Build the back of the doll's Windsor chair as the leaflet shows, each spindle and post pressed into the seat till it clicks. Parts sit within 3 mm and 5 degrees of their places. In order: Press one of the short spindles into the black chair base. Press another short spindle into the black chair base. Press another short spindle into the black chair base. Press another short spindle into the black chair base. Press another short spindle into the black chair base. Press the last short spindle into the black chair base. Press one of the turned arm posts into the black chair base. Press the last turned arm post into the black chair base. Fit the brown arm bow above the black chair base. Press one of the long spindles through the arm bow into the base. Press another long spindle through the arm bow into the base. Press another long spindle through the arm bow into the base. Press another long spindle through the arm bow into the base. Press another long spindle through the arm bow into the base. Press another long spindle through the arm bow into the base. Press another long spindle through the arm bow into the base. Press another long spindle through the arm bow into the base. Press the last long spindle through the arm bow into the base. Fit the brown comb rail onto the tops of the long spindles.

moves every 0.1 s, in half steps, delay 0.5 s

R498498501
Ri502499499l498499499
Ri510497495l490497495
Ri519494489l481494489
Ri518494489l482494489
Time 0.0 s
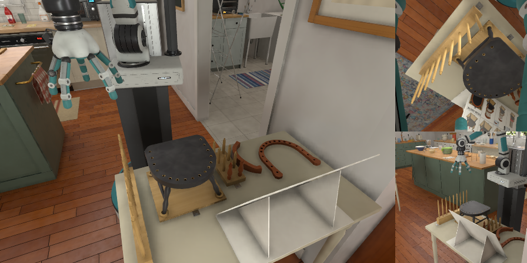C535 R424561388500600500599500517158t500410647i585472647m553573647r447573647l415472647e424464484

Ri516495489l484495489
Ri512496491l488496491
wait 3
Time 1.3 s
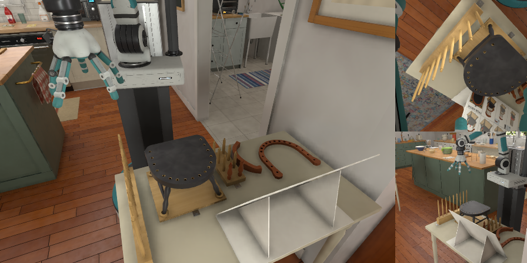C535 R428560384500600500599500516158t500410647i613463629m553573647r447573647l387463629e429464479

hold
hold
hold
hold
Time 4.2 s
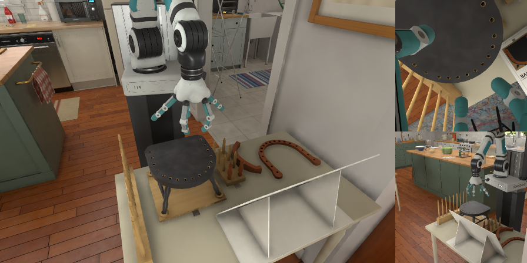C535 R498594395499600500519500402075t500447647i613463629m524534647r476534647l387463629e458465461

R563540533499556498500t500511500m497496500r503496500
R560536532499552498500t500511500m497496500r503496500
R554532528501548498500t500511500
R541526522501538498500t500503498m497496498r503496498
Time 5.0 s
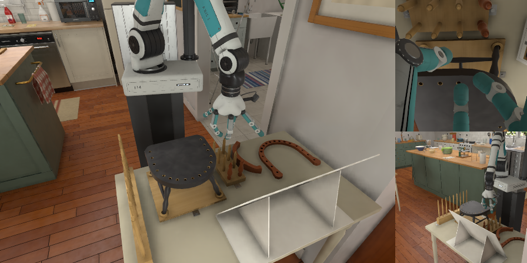C535 R527613410499600500438499422028t500475647i613463629m512517647r488517647l387463629e478473452

Rt500498502i501499499m502503502r498503502l499499499
R498498501t500497502m502502501r498502501
Rt500502499i499500501m499499499r501499499l501500501
Rt500499501i501500499m502503501r498503501l499500499
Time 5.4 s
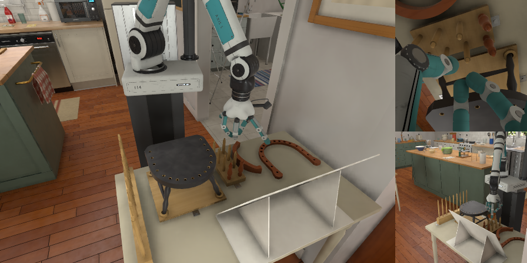C535 R534618413499600500422500437015t500482644i611464630m508511644r492511644l389464630e483476452

Ri501500499l499500499
R498496501
R495496503t500499501
hold
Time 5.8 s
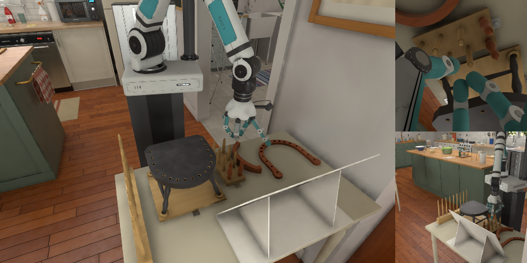C535 R535618414500600499420499439017t500481646i612464630m509512645r491512645l388464630e483476452

hold
hold
R500510500501506498500
R500526500502512499500
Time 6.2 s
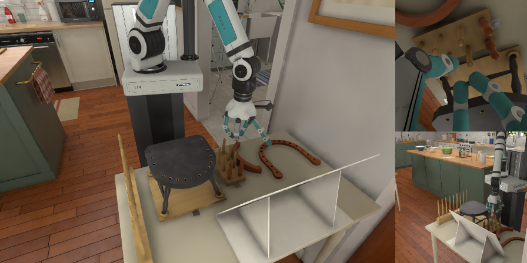C535 R535618414500600499421499439020t500481646i612464629m511514646r489514646l388464629e483476452

R500544500502520501500
R502556501500526500500
R501558502498526499500
R499554502499522498500
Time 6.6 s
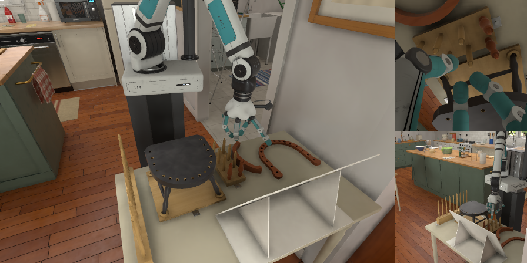C535 R535619414500600499419500441021t500481646i613464629m511514646r489514646l387464629e484476451

R500550500501514498500
R500544500500506500500t500502500m499500500r501500500
R498534501t500505500m498497500r503497500
R497522503
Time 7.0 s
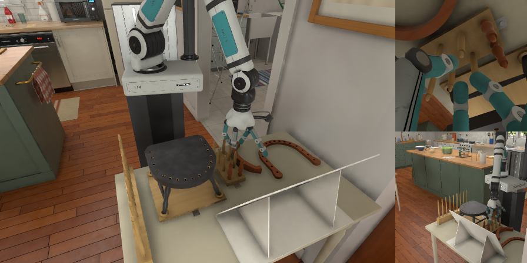C535 R536631414500600500410500456021t500481646i613464629m511514646r489514646l387464629e491482446

R498510501t500505500m498497500r502497500
Rt500505500m497497500r502496500
Rt500505500m497497500r502496500
Rt500501500m497496500r503496500
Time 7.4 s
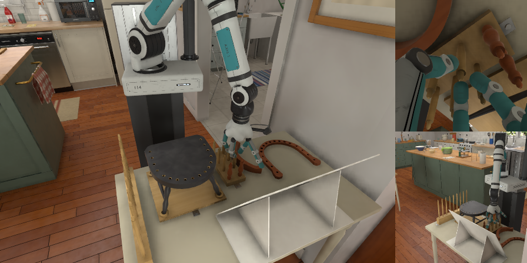C535 R536641414500600500408500462018t500483647i613464629m510514646r490514646l387464629e496489442

Rt500506496i499500501m497496497r503496497l501500501
Rt500517489i495501504m492488491r509488491l505501504
R498496501t500527480i494502505m487482484r514482484l506502505
R498476501t500527478i494502505m486481482r515480482l506502505
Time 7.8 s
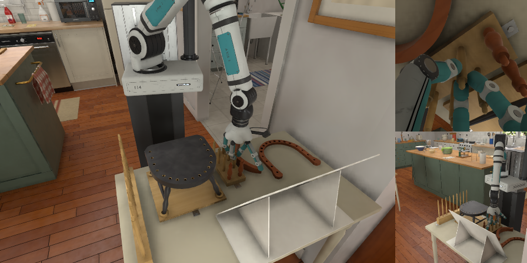C535 R536643414500600500408500462010t500489647i613464629m508511647r492511647l387464629e497490442

R498452501t500526480i494502505l506502505
R498422501i494502505l506502505
R496402501i494502504m485480483l506502504
R490394497i494502504l506502504
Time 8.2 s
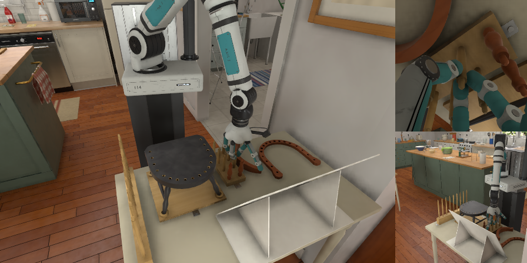C535 R536642414500600500408500462006t500490646i609464632m507510646r493509646l391464632e497490442

R479394492i494502504l506502504
R461402483i493502504l507502504
R445416474i493502504l507502504
R426444462i494502503l506502503
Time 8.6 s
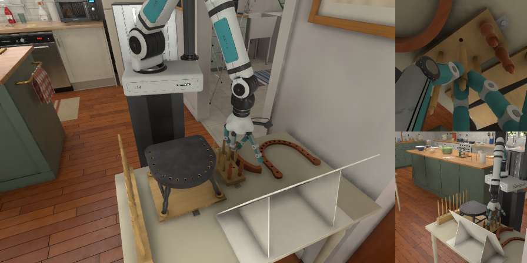C535 R536627414500600500408500462006t500491645i602467638m507510645r493509646l398467638e488480448

R411470454i495502503l505502503
R405490452
R404498452
R402502451
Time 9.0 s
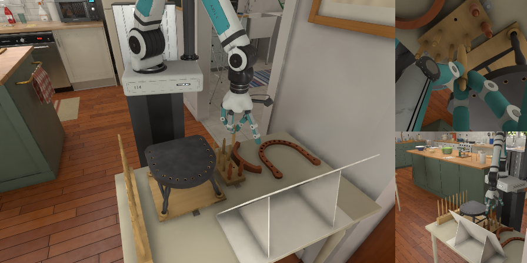C535 R530608411501600500408501462006t500491645i596469642m507510646r493509646l404469642e477472455

R402502449
R402502451
R402502451
R404502452
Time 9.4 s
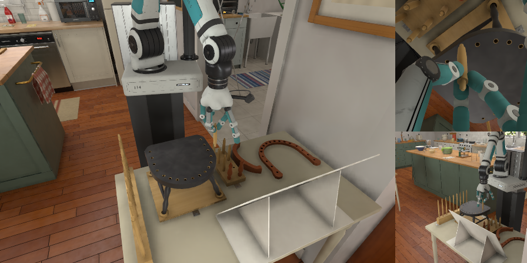C535 R508602399501600501408501462006t500491645i590471645m507510646r493509646l410471645e463467456

R409502455
R422502461
R437502467
R453502476
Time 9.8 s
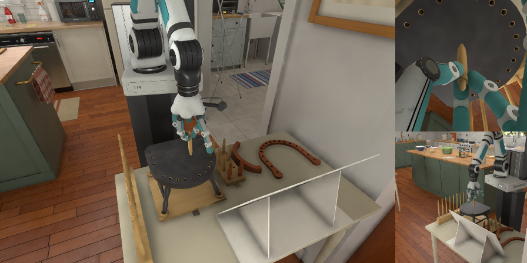C535 R487602388501600501408501462006t500491645i590471645m507510646r493509646l410471645e457467453

R466500486t500522484i499500500m486482485r514482484l501500500
R483498493t500517489m489486489r511487488
hold
hold
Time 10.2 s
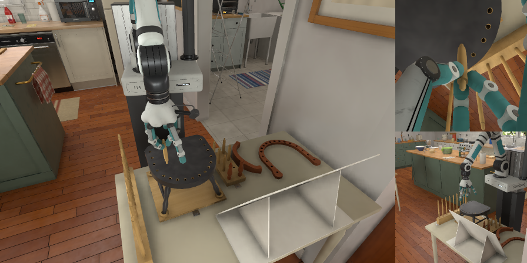C535 R470603379501600501408501462006t500491645i590471645m507510646r493509646l410471645e453468449

hold
R497508503498500501500
R498516506
R498518506
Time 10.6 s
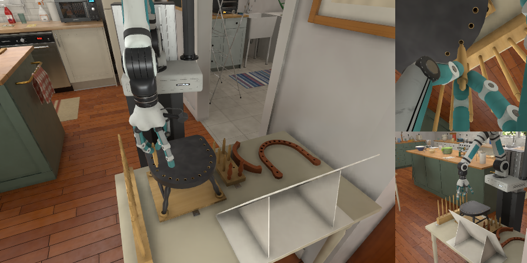C535 R466603377500600500408500462006t500491646i588471645m507510646r493510646l412471645e452469448

R497518503
R498516501
R498516501
R498516501
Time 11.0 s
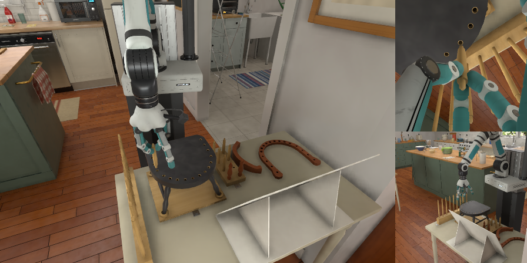C535 R466605377499600499408499462006t500491646i588471645m507510646r493510645l412471645e452469447

R497516503
R499514502
R499516504t500519487m488486488r512486488
R497518503t500521485m486484487r514484487
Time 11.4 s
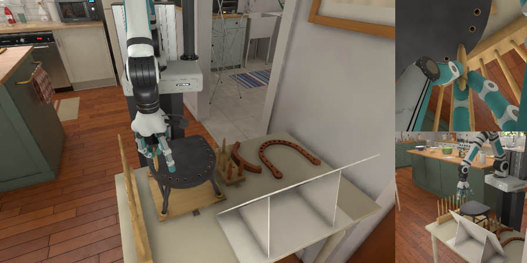C535 R466609377499600499408499462006t500491646i588471645m507510646r493510645l412471645e453470444

Rt500524481m486481485r513482485
R497504503t500526480m486481484r514481484
R497492503t500525480
R498490501
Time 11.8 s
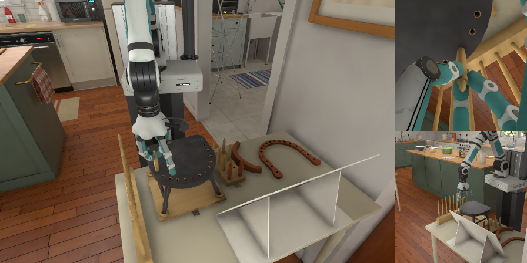C535 R466611377499600499408499462006t500491646i588471645m507510645r493509645l412471645e453471442

hold
hold
R498496501t500514492m492490493r507490493
R498498501t500500499m500499500r500499500
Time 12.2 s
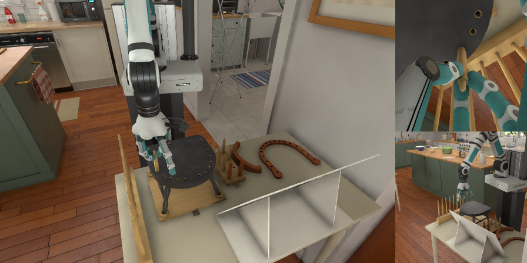C535 R466611377499600499408499462006t500491645i588471645m508510645r493509645l412471645e453471443

Rt500499500m500501500r500501500
hold
Rt500500499m500501499r500501499
Rt500500499m501501499
Rt500497499m502503499r498503499
Rm502503500
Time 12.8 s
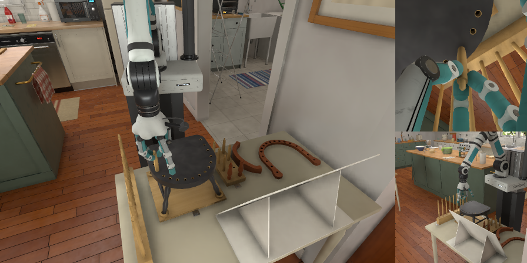C535 R465611377499600499408499462010t500488646i588471645m509511646r492511646l412471645e453471443

R498494501m501501500
R498476501t500497501i512496494m500501501r499501501l488496494
R499452502501500498500t500497501i513496492l487496492
R503422505t500497501i516495489m500501501r499501501l484495489
R507404510i514495489r499501501l486495489
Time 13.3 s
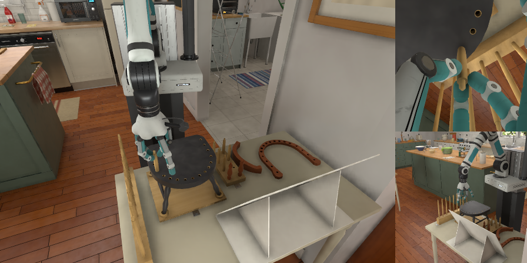C535 R465611377499600499408499462015t500486645i588471645m510513645r491513645l412471645e453471443

R532418528i511496491l489496491
R558448544i507498494l493498494
R573494552
R575532557
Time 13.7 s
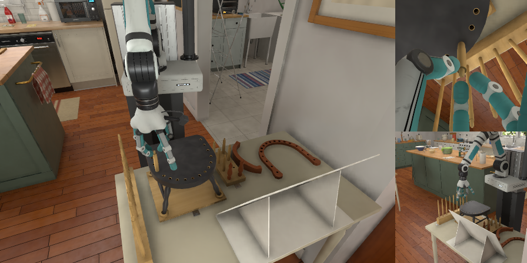C535 R466601377500600499408500462019t500483646i600467639m510514646r490514646l400467639e451468450

R575552557i501500500l499500500
R574558554
R571560556
R571560556
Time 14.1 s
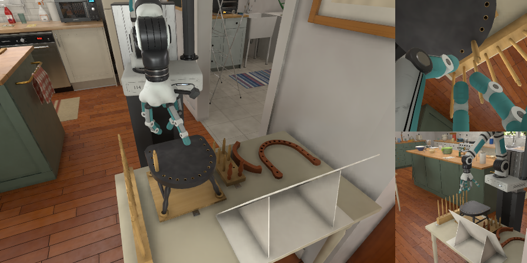C535 R475589384500600499408500462020t500482646i611464630m510515646r489515646l389464630e451465461

R571560556
R574560554
R574560554
R572560554i500500499l500500499
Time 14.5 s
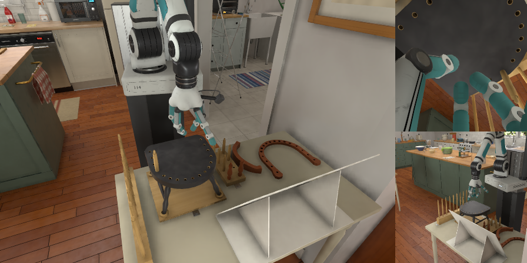C535 R494602398499600499408499462020t500482646i613464629m510515646r489515646l387464629e458466459

R570558553
R569556551
R560548544l499499499
R548540537i500500501
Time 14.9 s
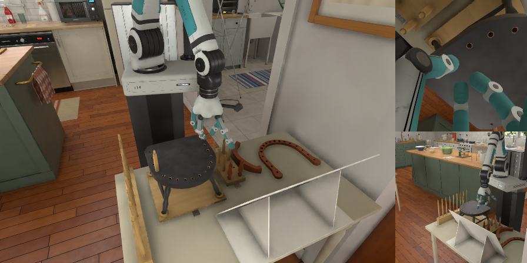C535 R511615410499600499408499462020t500482646i612464630m510515646r489515646l388464630e470470454

R532528526l500500501
R520518516i500500501
R510508509
hold
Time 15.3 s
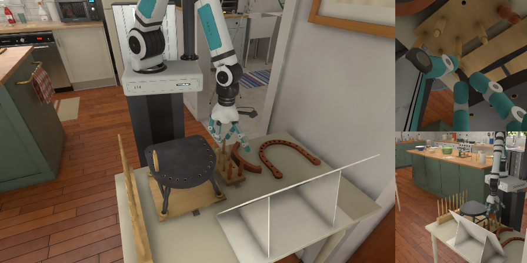C535 R526627421499600499408499462020t500482646i612464629m510515646r489515646l388464629e484477451

Ri501499499
hold
R498500501l500500499
R498512501
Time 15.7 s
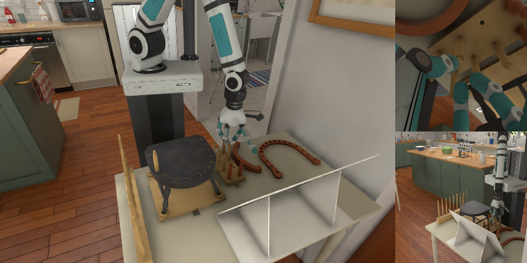C535 R531632425500600500408500462020t500482646i612464630m510515646r489515646l387463629e490480451

R498528501
R500536500
R498538501t500501500m500499500r501499500
R498530501t500504500m498497500r503497500
R498518501
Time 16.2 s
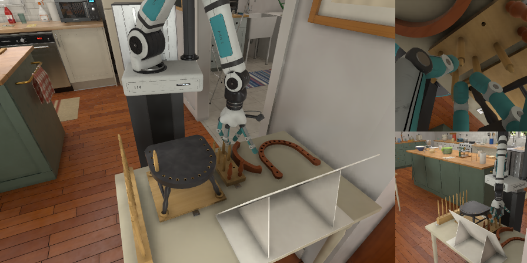C535 R531633425500600500408500462020t500482646i613463629m510515646r489515646l390464631e491481451

R498508501t500504500m497496500r503496500
Rt500504500m497496500r503496500
Rt500504500m497496500r502496500
Rt500501500m497496500r503496500
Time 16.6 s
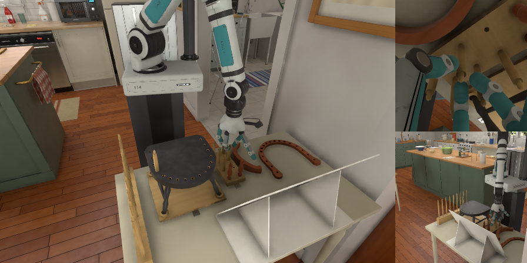C535 R531641425500600500408500462018t500483646i613463629m510514646r490514646l391465633e496486447

Rt500509494i499501501m495493494r506492494l497499497
Rt500520486i496502504m489485487r511485487l500500499
R498496499t500528478i493502506m485480481r515480481l503501502
R498476499t500526480i494502505m486481483l504501504
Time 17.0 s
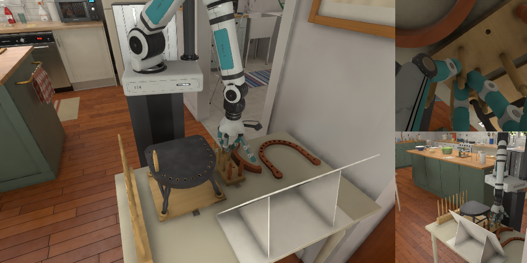C535 R531643425500600500408500462010t500487647i613463629m508511647r492511647l391465633e497486447

R498450501i494502505r514481483l504501503
R498422501t500525481i494502505
R496402501i494502505l503501502
R490392497i494502504l504501502
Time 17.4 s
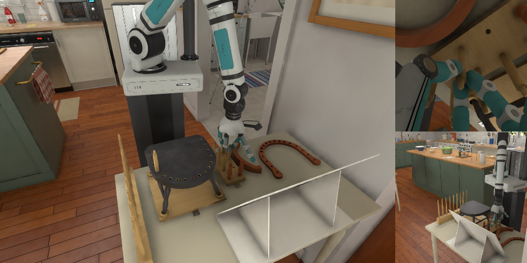C535 R531643425500600500408500462006t500489645i610464632m507509646r494509646l395466636e496486447

R480394490i497501502l504501502
R462404479l504501503
R442418469i497501501l506502503
R424444460m485481483l504502502
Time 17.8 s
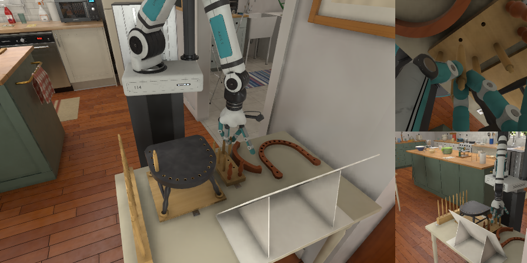C535 R531627425501600499408500462006t500489645i603467638m507509646r494509646l399467639e486477453

R412470450i497501502l500501500
R405490446i495502503l502501501
R403498445
R403502445i497501501r515481483l503500501
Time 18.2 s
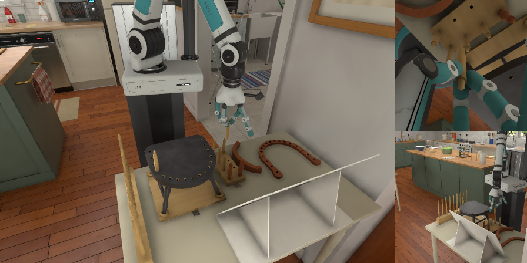C535 R525608421501600499408500462006t500489645i599468640m507509646r494509646l402468641e473469460

R403504445499500502500i498500501l502500501
R403504447i498500501l502501501
R403502447
R405502446
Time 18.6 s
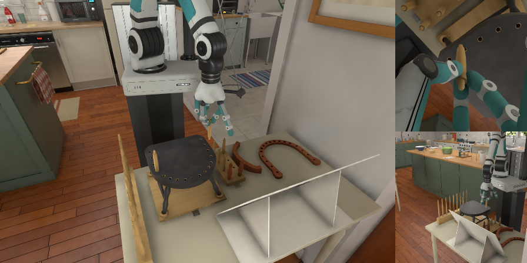C535 R503602409501600500408501462006t500489645i593470644m507509646r494509646l407470644e459465463

R409502449
R419502456
R433502464
R453502474
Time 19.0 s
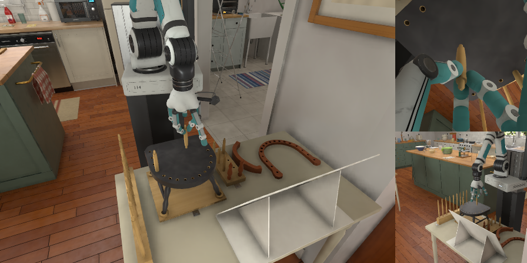C535 R483602397501600500408501462006t500489645i591470645m507509646r494509646l410471645e454465460

R470502483
R483500493
hold
hold
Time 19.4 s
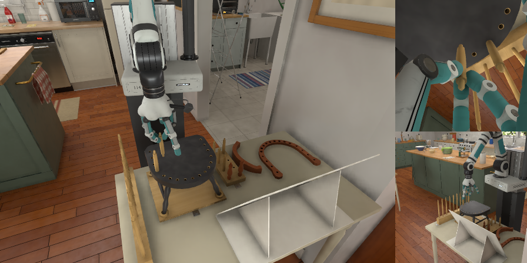C535 R465603387501600500408501462006t500489645i590470645m507509646r494509646l410471645e451466455

hold
R498508501499500502500
R496516501497500503500
R498518501
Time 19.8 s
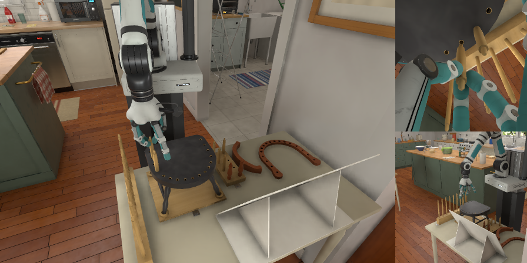C535 R461603384500600500408500462006t500489645i590470645m507509646r494509646l410471645e450467454

R498516501
R498516501
R498516501
R499518504
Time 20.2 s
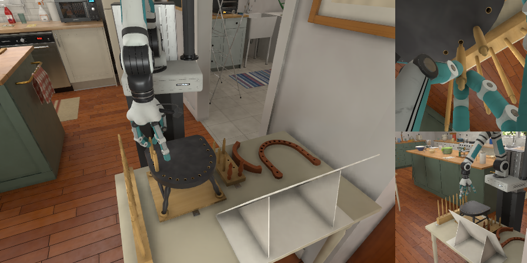C535 R461605384499600499408499462006t500489645i590470645m507509646r494509646l410471645e450467452

R499518502
R498514501
R497514503t500524482l501500500
R497516503
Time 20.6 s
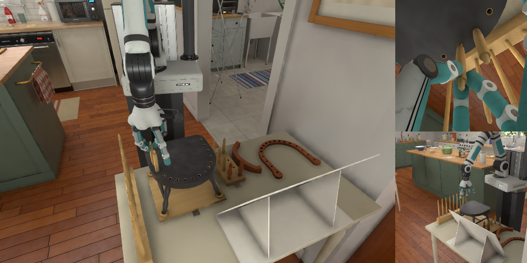C535 R461609384499600499408498462006t500489645i590470645m507509646r494509646l410471645e451468449

hold
R498502501
R498492501
R498490501
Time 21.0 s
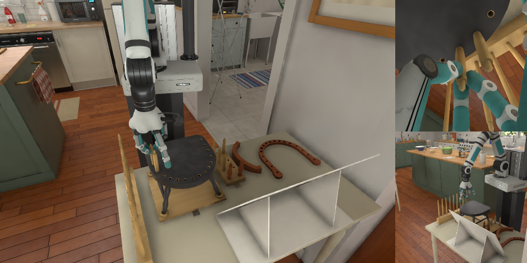C535 R461611384499600498408498462005t500490645i590470645m507509645r494509646l410471645e451469447

hold
hold
R498496501t500513491m492490492r508490492
R498498501t500500499m500499500r500499500
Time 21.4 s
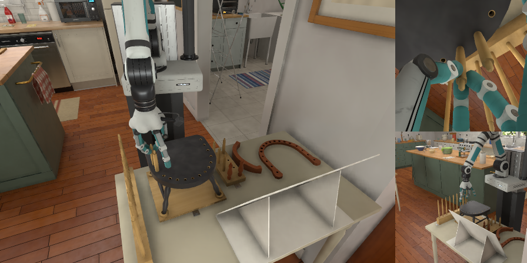C535 R461611384499600499408498462006t500489645i590470645m507509646r494509646l411471645e451469448

Rt500499500m500501500r500501500
Rm500501500r500501500
Rt500500499m500501499r500501499
Rt500500499m501501499r500501499
Rt500497499m502503499r498503499
Rm502503500
